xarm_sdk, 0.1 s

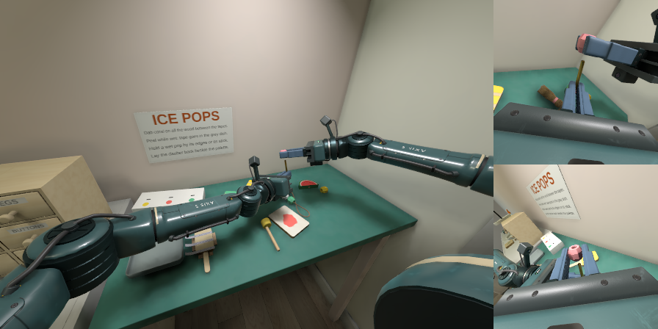R 526 -340 167, 65 70 -28, 68 -71 -19, 23. L 501 -340 101, 46 -88 -11, -82 -47 33, 4. Base. Camera 113 -35 399, 81 -33 -48, -38 -92 0
right.set_servo_cartesian([525.8, -340.5, 167.3, -145.4, -70.0, 10.7])
right.set_gripper_position(181)
left.set_servo_cartesian([500.8, -340.1, 101.2, 107.6, -69.6, 11.0])
left.set_gripper_position(32)
base.move(0.0, 0.0, 0.0)

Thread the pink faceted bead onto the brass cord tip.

right.set_servo_cartesian([525.6, -340.9, 164.4, -145.6, -70.0, 10.9])
right.set_gripper_position(11)
left.set_gripper_position(1)
base.move(-0.2, 0.0, 0.0)
